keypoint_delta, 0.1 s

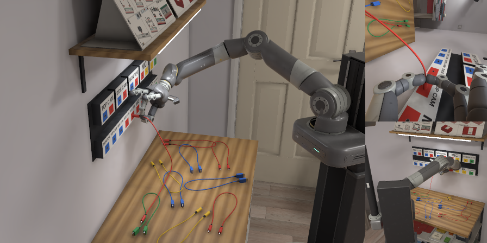R -162 751 1646, -45 39 -81, -9 -92 -39, 0, tips 0 -14 158, 30 118 163, 0 8 161, -30 119 161. Base. Camera 1852, 0 42 91, 100 -1 0

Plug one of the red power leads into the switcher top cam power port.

R494500502499500499499500499t500502499i500503497m500495497r500499501 B500500500
